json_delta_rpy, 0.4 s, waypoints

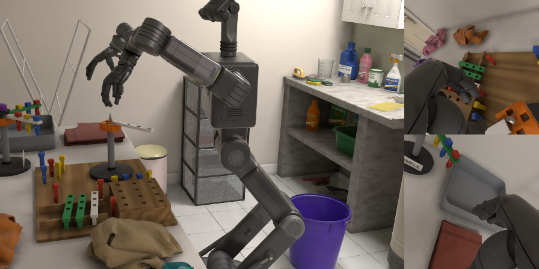R 497 -316 1126, 0 0 -100, 100 0 0, 96, tips 15 -12 123, 21 106 124, 4 106 125, -13 107 122, -28 104 102. L 433 59 1110, 3 4 -100, -56 -83 -5, 31, tips 15 -23 125, 23 -69 125, 6 -69 125, -10 -41 66, -21 -39 59. Base. Camera 324 1787 1542, -12 -94 -30, -99 12 4

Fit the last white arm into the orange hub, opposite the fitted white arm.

{"right": {"position": {"x": 1.5, "y": 0.4, "z": -0.7}, "rotation": {"roll": 0.0, "pitch": 0.1, "yaw": 0.0}, "thumb": {"thumb_x": -0.1, "thumb_y": 0.0, "thumb_z": 0.0}}, "left": {"position": {"x": 1.4, "y": 0.5, "z": 4.7}, "rotation": {"roll": 0.1, "pitch": 0.1, "yaw": 0.0}, "grip": 0.32, "thumb": {"thumb_x": -0.2, "thumb_y": -0.4, "thumb_z": -0.1}, "index": {"index_x": 0.0, "index_y": -0.1, "index_z": 0.0}, "middle": {"middle_x": -0.8, "middle_y": 0.5, "middle_z": -0.1}, "ring": {"ring_x": 0.0, "ring_y": 0.1, "ring_z": -0.4}, "little": {"little_x": -0.5, "little_y": 0.0, "little_z": -0.6}}, "base": {"forward": -0.1, "left": 0.0, "turn_left": 0.0}}
